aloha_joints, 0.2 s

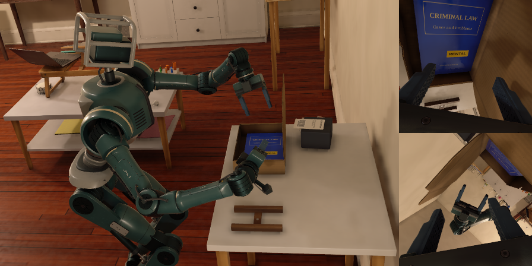R joints 49 44 -20 68 -52 80 52, 573 -268 173, 26 96 -8, -53 7 -85, 62. L joints 75 11 -43 81 -119 101 134, 569 18 178, 31 -36 -88, 93 -8 36, 81. Torso joints 246. Base. Camera 624 -1663 1068, -15 85 -50, 99 10 -12
[1.316, 0.196, -0.743, 1.417, -2.074, 1.760, 2.345, 0.74, 0.847, 0.773, -0.343, 1.179, -0.906, 1.397, 0.913, 0.57, 0.246, 0.000, 0.000, 0.000]

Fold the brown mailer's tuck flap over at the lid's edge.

[1.381, 0.224, -0.677, 1.375, -2.024, 1.744, 2.273, 0.64, 0.847, 0.773, -0.343, 1.179, -0.906, 1.397, 0.913, 0.57, 0.246, 0.000, 0.000, 0.000]
